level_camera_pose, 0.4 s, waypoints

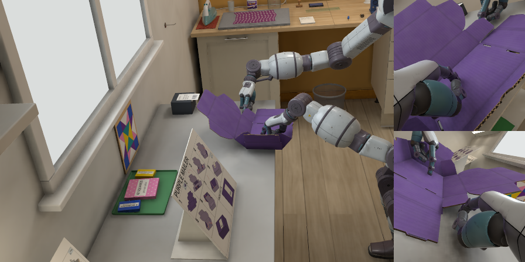R 130 1129 2184, -16 94 -31, -43 -35 -84, 0, tips 44 96 118, 39 136 150, 7 50 80. L 237 1110 1839, -2 100 3, 86 3 -52, 0, tips 45 -96 117, 41 -137 149, 7 -50 80. Base. Camera 1941, -6 48 87, 99 11 0
R532782796484594469457465416000t500500500i500500500m500500500 L559777710498600503586503448000t500500500i500500500m500500500 B500500500

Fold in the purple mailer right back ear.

R538777793484594469457465417000i500501499 L560780709503600499586497448000t500500501i499506502
